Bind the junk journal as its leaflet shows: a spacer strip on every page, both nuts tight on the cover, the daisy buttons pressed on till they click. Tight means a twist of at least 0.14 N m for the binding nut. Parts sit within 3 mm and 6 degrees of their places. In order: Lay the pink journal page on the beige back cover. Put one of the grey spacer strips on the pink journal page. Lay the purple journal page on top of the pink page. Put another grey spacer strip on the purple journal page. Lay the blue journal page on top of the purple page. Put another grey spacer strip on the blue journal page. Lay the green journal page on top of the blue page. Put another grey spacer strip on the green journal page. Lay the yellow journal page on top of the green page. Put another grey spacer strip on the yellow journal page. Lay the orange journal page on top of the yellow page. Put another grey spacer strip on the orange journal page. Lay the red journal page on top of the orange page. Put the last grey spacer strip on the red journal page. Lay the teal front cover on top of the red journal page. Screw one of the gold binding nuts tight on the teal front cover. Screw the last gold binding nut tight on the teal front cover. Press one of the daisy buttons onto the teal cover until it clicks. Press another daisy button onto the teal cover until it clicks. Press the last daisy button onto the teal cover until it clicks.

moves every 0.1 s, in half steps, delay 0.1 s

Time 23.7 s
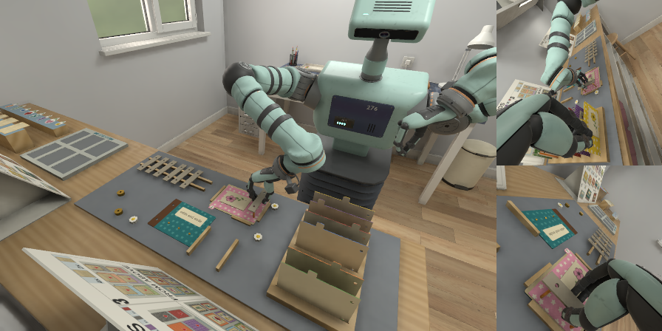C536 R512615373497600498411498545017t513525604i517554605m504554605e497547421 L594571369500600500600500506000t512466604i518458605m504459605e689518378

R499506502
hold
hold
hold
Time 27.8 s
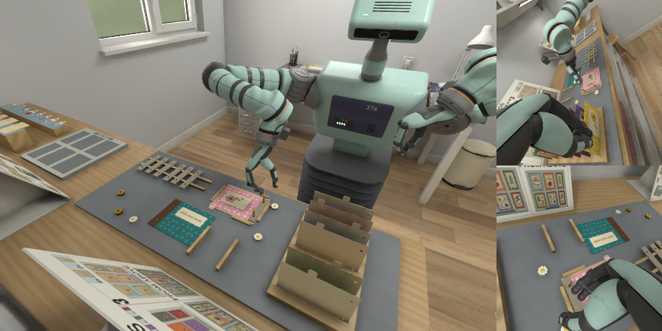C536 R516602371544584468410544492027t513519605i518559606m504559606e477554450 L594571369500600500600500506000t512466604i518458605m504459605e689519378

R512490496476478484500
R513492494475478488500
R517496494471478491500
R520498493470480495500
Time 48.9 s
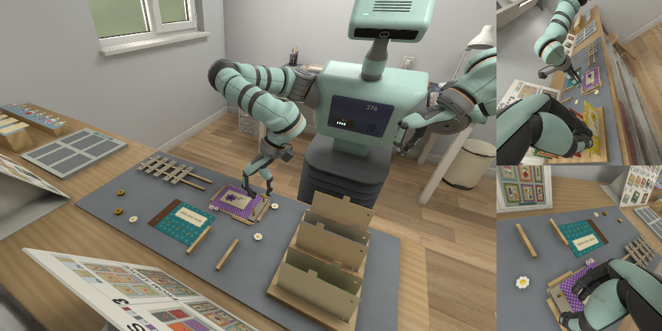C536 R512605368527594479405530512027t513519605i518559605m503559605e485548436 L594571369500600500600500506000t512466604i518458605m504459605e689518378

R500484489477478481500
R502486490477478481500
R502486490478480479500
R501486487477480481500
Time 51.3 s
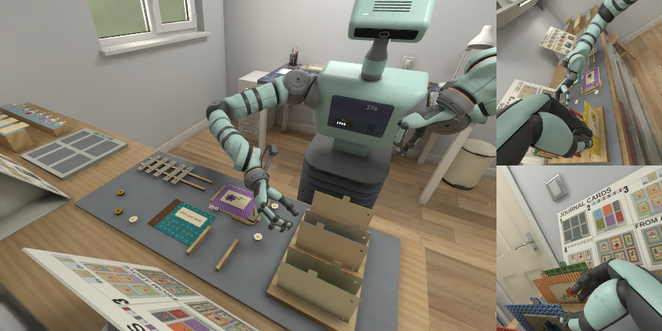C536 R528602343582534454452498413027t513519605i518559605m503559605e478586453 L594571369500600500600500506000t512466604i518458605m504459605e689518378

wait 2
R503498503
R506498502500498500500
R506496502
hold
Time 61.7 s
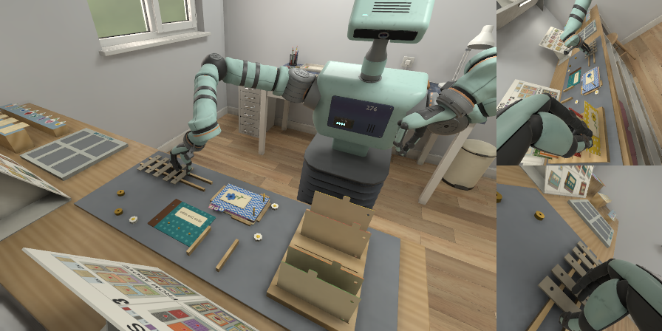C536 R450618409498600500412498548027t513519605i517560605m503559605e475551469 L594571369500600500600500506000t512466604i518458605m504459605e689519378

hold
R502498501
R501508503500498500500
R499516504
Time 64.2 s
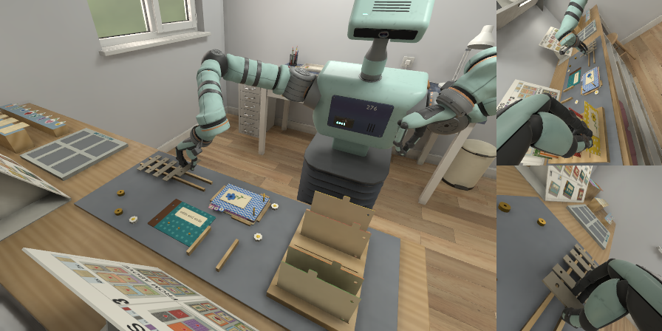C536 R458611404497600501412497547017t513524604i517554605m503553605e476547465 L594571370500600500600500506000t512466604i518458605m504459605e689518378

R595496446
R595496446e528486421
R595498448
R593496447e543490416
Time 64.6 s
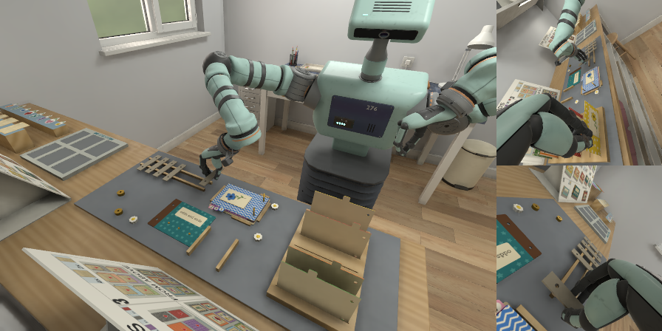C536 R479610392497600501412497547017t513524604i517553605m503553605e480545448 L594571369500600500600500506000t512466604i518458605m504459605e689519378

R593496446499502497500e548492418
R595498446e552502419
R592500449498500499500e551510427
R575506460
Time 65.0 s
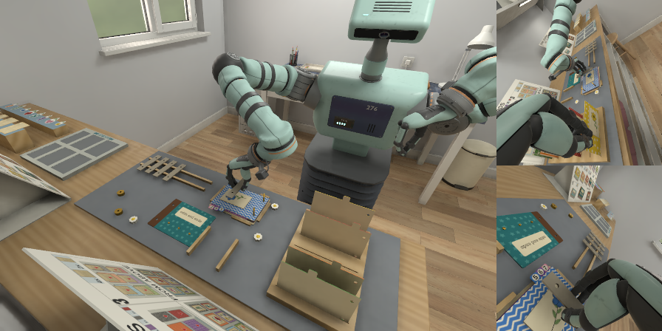C536 R500610380498600501412497548017t513524604i517553605m503553605e490543430 L594571369500600500600500506000t512466604i518458605m504459605e689519378

R556510472
R531510486
hold
hold
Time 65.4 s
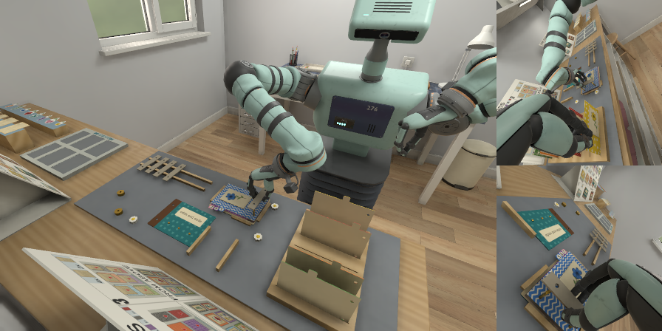C536 R512612373497600501412497548017t513524604i517553605m503553605e498546420 L594571369500600500600500506000t512466604i518458605m504459605e689519378

hold
hold
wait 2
R497496501
hold
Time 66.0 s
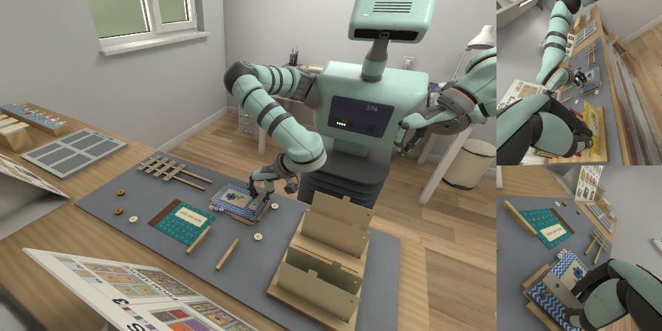C536 R512613372498600501412498548017t513524604i517553605m503553605e498546421 L594571369500600500600500506000t512466604i518458605m504459605e689519378

hold
R498504506500496500500
R499510508500492500500
R500510506
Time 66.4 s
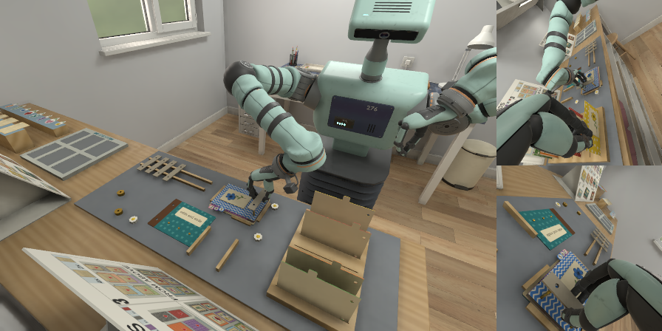C536 R512613373498600501412498547017t513524604i517553605m503553605e498546421 L594571369500600500600500506000t512466604i518458605m504459605e689519378

R499506502500498500500
R499506502
R499508502
hold
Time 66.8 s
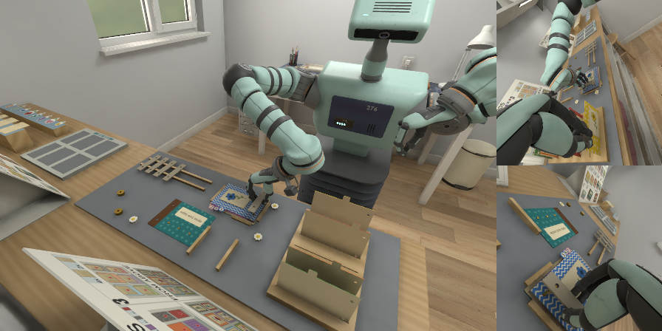C536 R512615373498600501410498544017t513524604i517553605m503553605e497548421 L594571369500600500600500506000t512466604i518458605m504459605e689519378

hold
R501498503
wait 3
R499502502
R499508502
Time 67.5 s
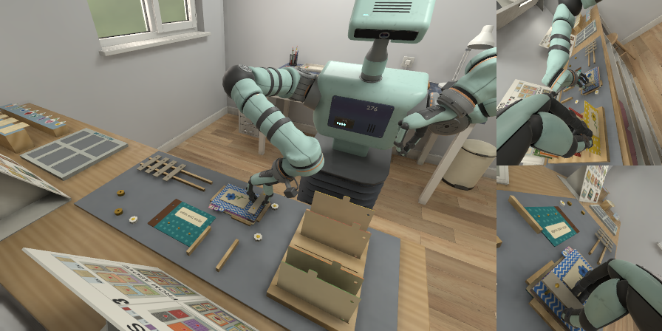C536 R512617373498600501410498544017t513524604i517553605m503553605e497548421 L594571369500600500600500506000t512466604i518458605m504459605e689519378

R501512503
R501512503497500501500
R499510502t501506499
R499510504
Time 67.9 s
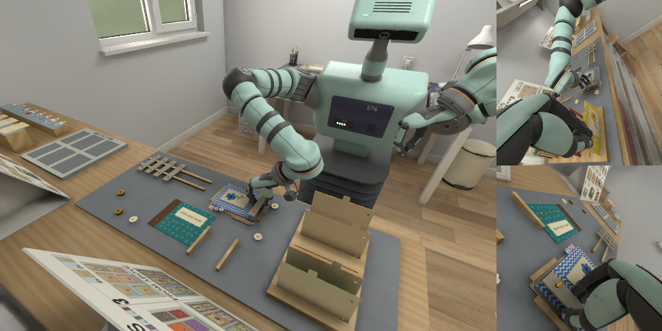C536 R512619373497600500410498544017t513524604i517553605m503553605e497550420 L594571369500600500600500506000t512466604i518458605m504459605e689519378

hold
hold
hold
Rt501505499i500497499m500499500
R501498503t500502500i500499500
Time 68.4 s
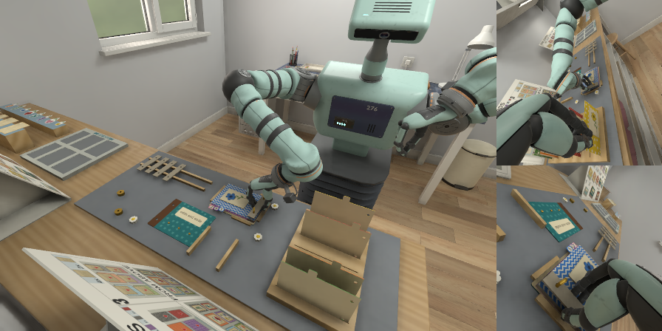C536 R512621373497600500410497544017t513524605i517553605m503553605e497551420 L594571369500600500600500506000t512466604i518458605m504459605e689519378

Rt500499500i500501500m500501500
Rt500499500i500502500
R499498502t500498500i500502500m500503500
Rt500498500i500503500m500503500
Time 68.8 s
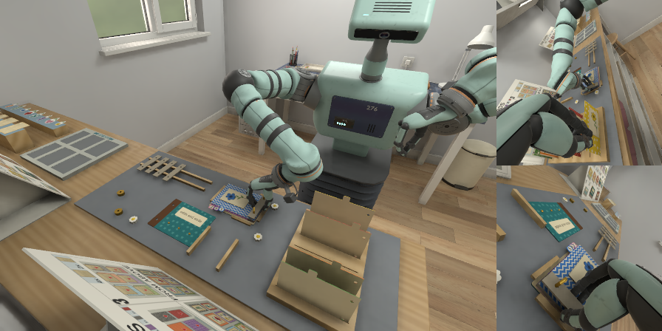C536 R512621373497600500410497544019t513523605i517555605m503554605e497551420 L594571369500600500600500506000t512466604i518458605m504459605e689519378

R499498502t500496500i500505500m500505500
Ri500505500m500505500
Ri500505500
hold
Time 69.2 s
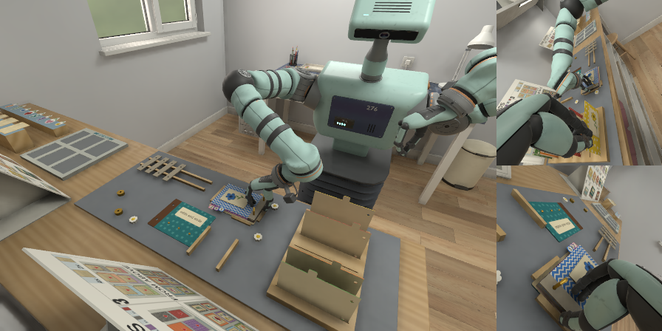C536 R512621373497600500410497544026t513520605i517558605m503558605e497551420 L594571369500600500600500506000t512466604i518458605m504459605e689519378

R499494502
R499476502499498497500
R499458502495496496500i500499500
R498446499490490492500t500501500i500498500m500499500
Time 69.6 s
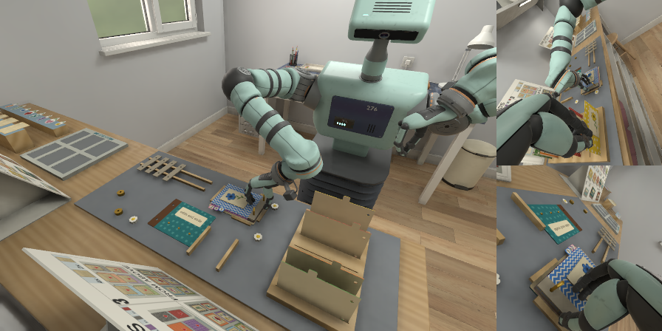C536 R512618373498600499410499544030t513519605i517561605m503560605e496550421 L594571369500600500600500506000t512466604i518458605m504459605e689519378

R497442492486484486500
R493456485483482483500e470502534
R490474475482480480500e469518531
R491484473480478480500
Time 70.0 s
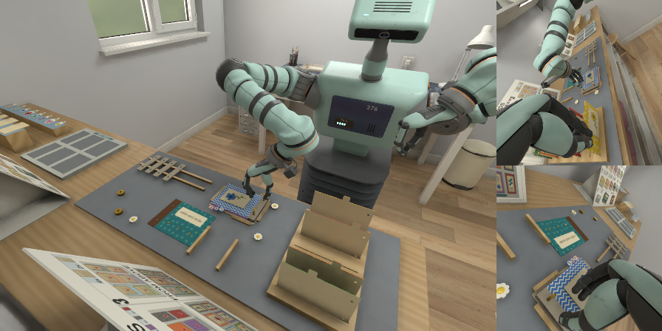C536 R511608369510599488406513532027t513519605i517559605m503559605e492546427 L594571369500600500600500506000t512466604i518458605m504459605e689519378

R490484475479478481500
R490484475479478481500
R491484473478478479500
R491484473478478479500
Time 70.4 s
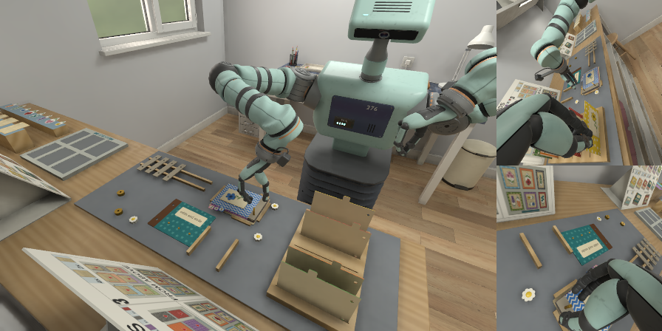C536 R509605363527594477405530512027t513520605i517559605m503559605e486550434 L594571369500600500600500506000t512466604i518458605m504459605e689519378

R491484473480478480500
R491484473480478480500
R491486473477478481500
R491486473477480481500
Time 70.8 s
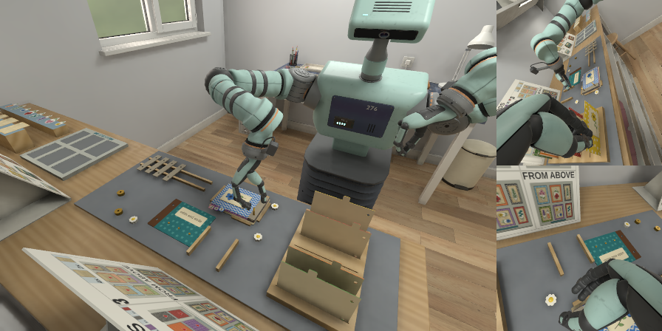C536 R508602356545584470411545491027t513520605i517559605m503559605e481555440 L594571369500600500600500506000t512466604i518458605m504459605e689519378

R494486472477478481500
R497490469474478484500
R500494466472480489500
R505496465471482493500
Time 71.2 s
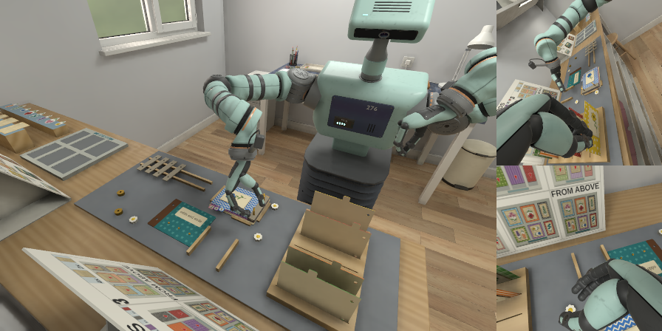C536 R507599349560571464420551468027t513520605i517559605m503559605e479562444 L594571369500600500600500506000t512466604i518458605m504459605e689519378

R509500465469482497500
R511502466468482499500
R511502466466482500500
R512502464466484500500
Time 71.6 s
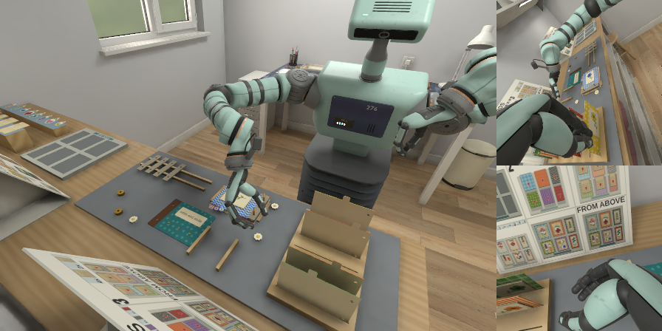C536 R508599341566563459427545449027t513520605i517559605m503559605e479569444 L594571369500600500600500506000t512466604i518458605m504459605e689519378

R512504462468484499500
R512504462468482499500
R514504463468482501500
R513504464468482501500
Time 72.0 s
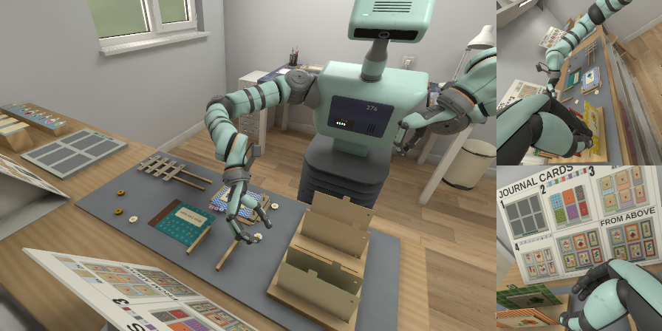C536 R511600331573551454436528428027t513520605i517559605m503559605e480578442 L594571369500600500600500506000t512466604i518458605m504459605e689519378

R512504464467484498500
R512502464467484498500
R512504464468484501500
R509504469474488501500
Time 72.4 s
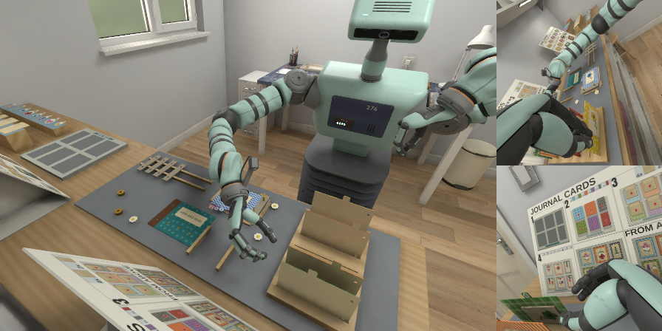C536 R513601323579540454447509416027t513520605i517559605m503559605e485588438 L594571369500600500600500506000t512466604i518458605m504459605e689519378

R509502478479490499500
R506498489487494499500
hold
hold
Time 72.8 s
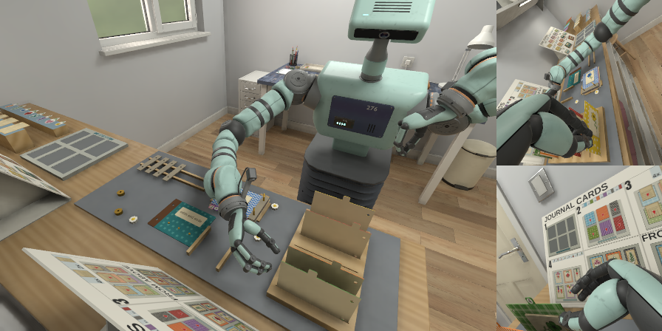C536 R514601318582534454452498412027t513520605i517559605m503559605e491595433 L594571369500600500600500506000t512466604i518458605m504459605e689519378

hold
hold
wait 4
R514502497t500506499i500495500m500495500
R526506488
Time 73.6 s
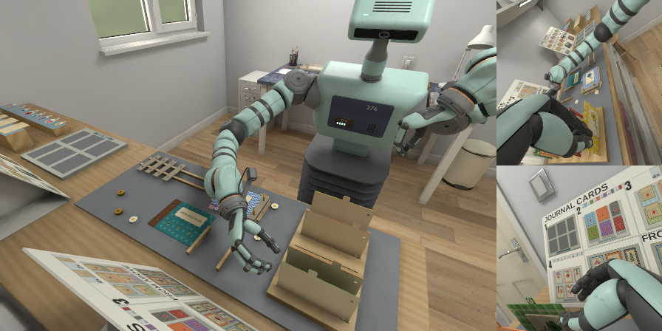C536 R514601318582534454452498412027t513520605i517559605m503559605e491595433 L594571369500600500600500506000t512466604i518458605m504459605e689519378

R529508485503500499500t500506500i500495500m500495500
R528510487i500495500m500495500
R517504494t500503500i500495500m500495500
Rt500505500i500495500m500495500
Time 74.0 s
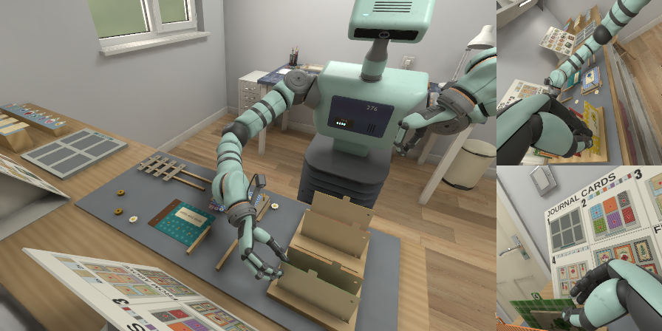C536 R520604315582534455452499412016t513526605i517554605m503553605e494596429 L594571369500600500600500506000t512466604i518458605m504459605e689519378

R501496503i500495500m500495500
Rt500505500i500495500m500495500
Rt499505500i500494500m500495500
Rt499505500i500494500m500495500
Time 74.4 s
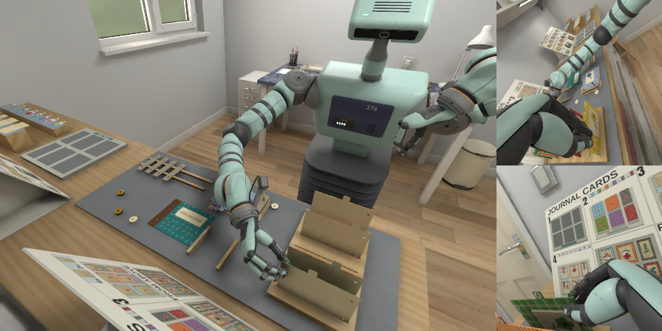C536 R521604315582534455452499412005t513530605i517548606m503547605e494596429 L594571369500600500600500506000t512466604i518458605m504459605e689519378

Rt500505500m500496500
Rt501507498i500495498m501498499
Rt503521490i499487493m501494496
R501494503t505532481i498479488m501489493
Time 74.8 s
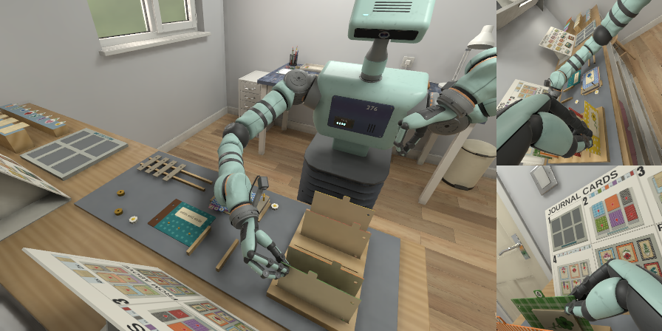C536 R521604315582534455452499412000t513533605i518543606m503544606e494596429 L594571369500600500600500506000t512466604i518458605m504459605e689519378

R501478503t505533479i497478487m501488493
R498458506t505533479i497477487m500488493
R482446513504502500500
R462442522508502497500t505532480
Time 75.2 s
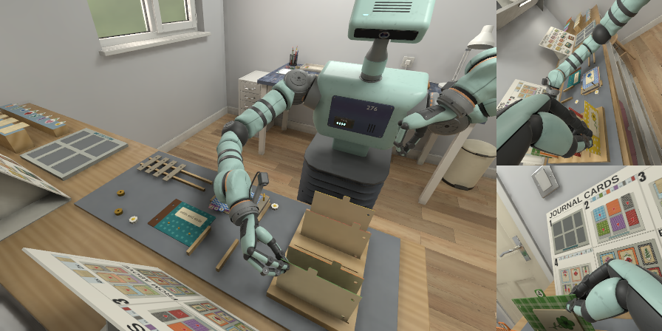C536 R520600315582534455452499412000t513536604i518543605m503543605e493593429 L594571369500600500600500506000t512466604i518458605m504459605e689519378

R436452533510502495500m499487493
R416464541515502495500
R410472545517502494500
R413474548520502493500
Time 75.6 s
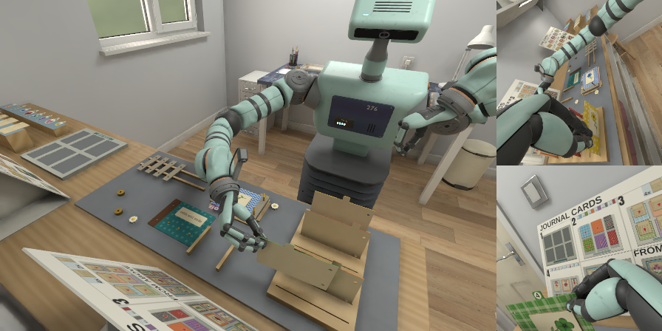C536 R507591321582535456450508414000t513536604i518543605m506543605e486585434 L594571369500600500600500506000t512466604i518458605m504459605e690519378

R430482555525502490500
R449490560530502488500
R464498561533504487500
R475504561535504487500
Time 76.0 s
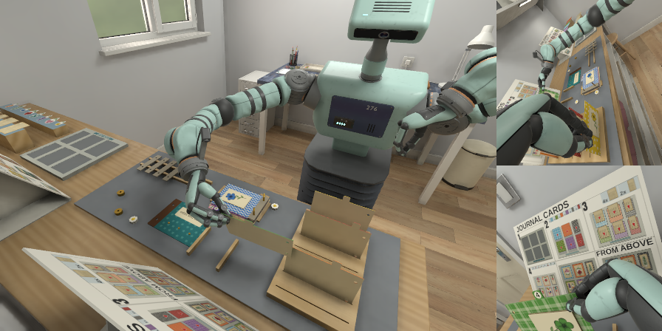C536 R491587333584536461450528418000t513536604i518543605m505543605e481578442 L594571369500600500600500506000t512466604i518458605m504459605e690519378

R481506561535504487500
R482506559535502487500
R482506559535502487500
R482506559535504487500
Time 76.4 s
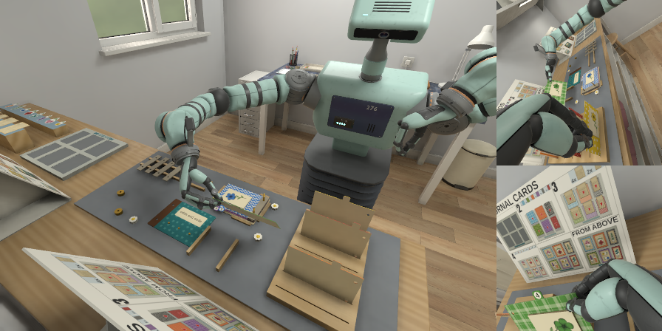C536 R486589346587537467452552430000t513536604i518543605m505543605e477573449 L594571369500600500600500506000t512466604i518458605m504459605e689519378

R482506559535504487500
R484506560535502487500
R484508558535502487500
R483510556533504487500m499487491
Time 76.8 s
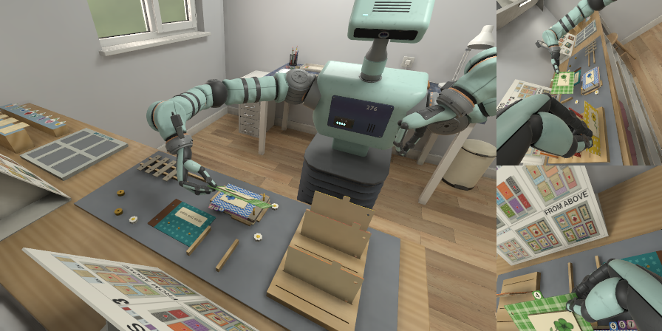C536 R482591359590535474456573448000t513536604i518543605m505543605e475568455 L594571369500600500600500506000t512466604i518458605m504459605e689519378

R487516551533504487500
R493522547535502487500
R500530540535502487500m500488493
R504536534534502489500
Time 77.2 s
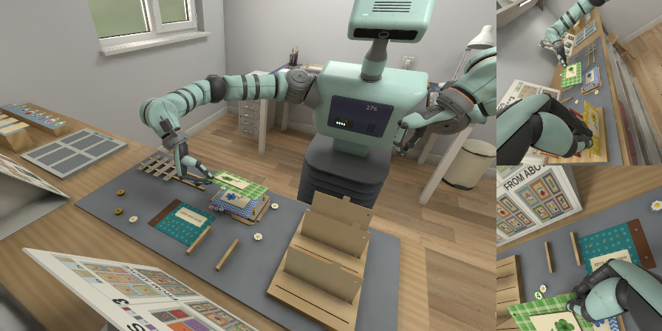C536 R479595371593531479464588470000t513536604i518543605m504543604e474565458 L594571369500600500600500506000t512466604i518458605m504459605e689519378

R506540530534502489500
R506540530535504487500
R507536526530504490500
R507526520522502493500
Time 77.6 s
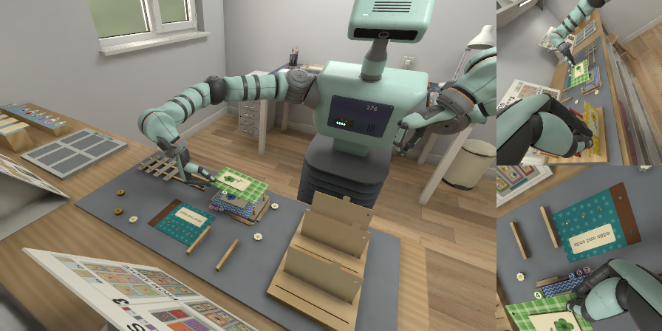C536 R479604378595527484472596495000t513536604i518543605m505543605e475566456 L594571369500600500600500506000t512466604i518458605m504459605e689519378

R505512510512500496500
hold
Rm499487492
hold
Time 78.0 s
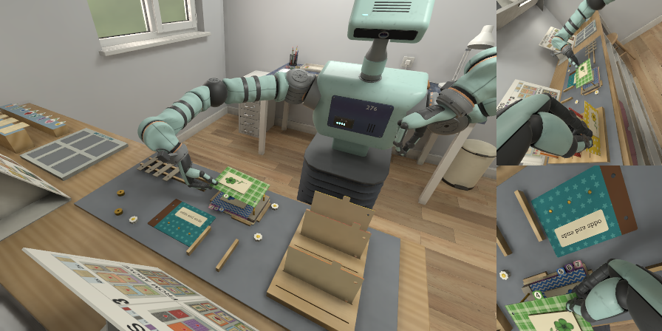C536 R480608380596525485476597505000t513536604i518543605m505543605e475567454 L594571369500600500600500506000t512466604i518458605m504459605e689519378

hold
hold
R503504503497502501500
R504512501495502502500
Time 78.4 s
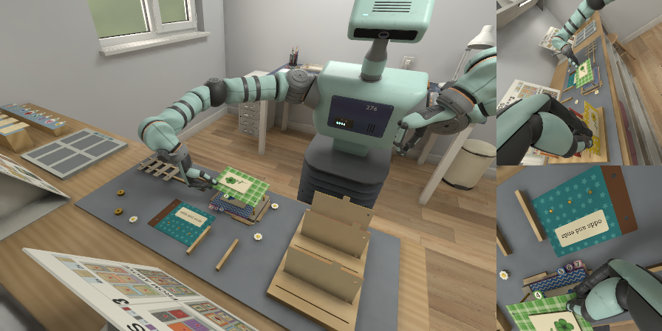C536 R480608380596525485476597505000t513536604i518543605m504543605e475567454 L594571369500600500600500506000t512466604i518458605m504459605e689519378

R502514501495502502500
R501512503
R501508503497502501500
R502506501
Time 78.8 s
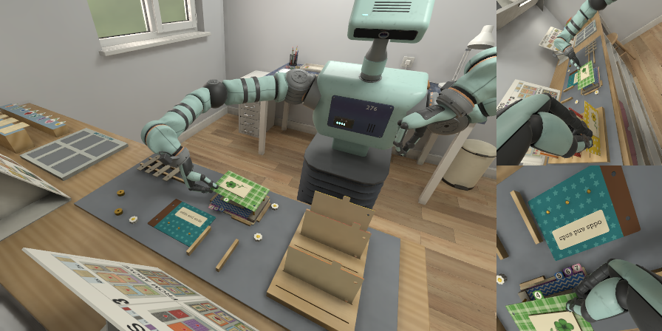C536 R480611380595526483475597503000t513536604i518543605m504543605e475569456 L594571369500600500600500506000t512466604i518458605m504459605e689519378

R502506501
R502508501
hold
hold
